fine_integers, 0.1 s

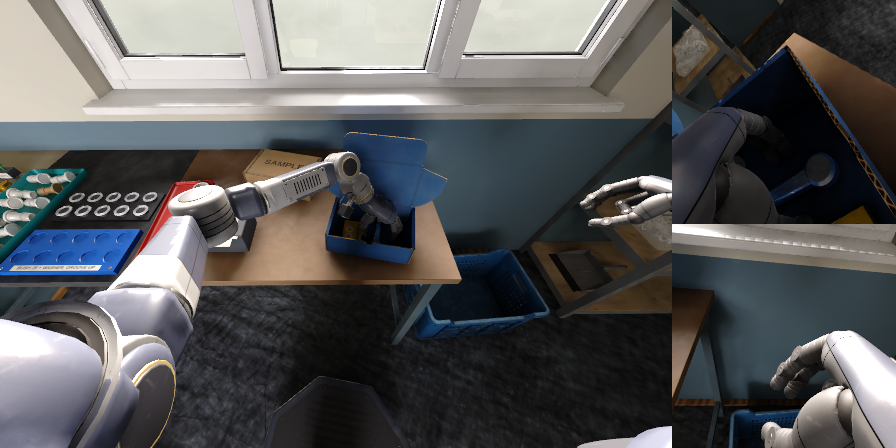R 520 -441 216, 16 48 -86, 98 -18 9, 29, tips 14 25 124, 24 69 126, 6 69 125, -10 40 66, -22 39 59. L 547 -34 21, 0 0 -100, 2 100 0, 57, tips 14 -11 125, 23 -82 126, 6 -83 126, -10 -42 65, -21 -39 59. Base. Head 10 50. Camera 110 12 575, 63 11 -77, 17 -99 0
52020,-44150,21639,-21255,-18198,-6528,2943,1426,2461,12388,2376,6891,12582,629,6916,12516,-1011,4028,6595,-2168,3888,5944,54726,-3363,2115,-337,-31403,-40,5694,1443,-1053,12460,2330,-8243,12566,597,-8251,12558,-1004,-4174,6462,-2116,-3880,5936,0,0,0,1729,8742

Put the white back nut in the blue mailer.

52019,-44152,21640,-21264,-18208,-6515,2927,1440,2446,12390,2378,6884,12584,627,6892,12497,-1013,4050,6568,-2146,3889,5946,54717,-3368,2741,-337,-31404,-37,5671,1450,-1062,12462,2327,-8264,12567,593,-8258,12553,-1004,-4160,6546,-2076,-3884,5935,8,5,0,1713,8740
